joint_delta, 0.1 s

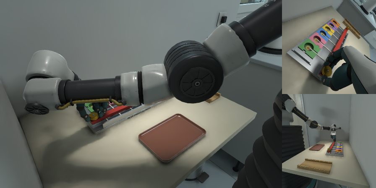R joints 45 2 40 -27 -109 130, 503 -343 56, 0 -1 -100, -71 -71 0, 25, tips 15 25 124, 24 65 126, 6 65 126, -10 41 60, -21 40 55. Torso joints 426. Base. Camera 373 118 425, -4 -85 -53, -100 3 2

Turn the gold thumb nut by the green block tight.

R460494567461519408504t500498500i500503500m500503500r500500499l500500499 B500500500
